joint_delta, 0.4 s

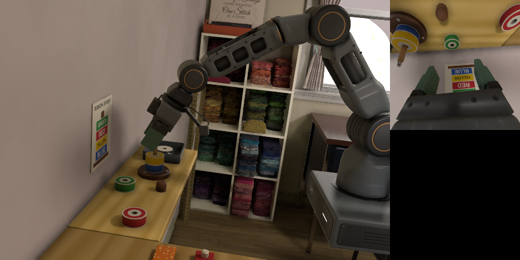R joints -10 30 92 -4 30 7, 635 91 147, 47 4 -88, -10 99 -1, 75. Torso joints 503. Camera 478 1049 457, 5 -96 -28, -99 -8 9

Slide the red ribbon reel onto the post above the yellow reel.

R377556404435551634500
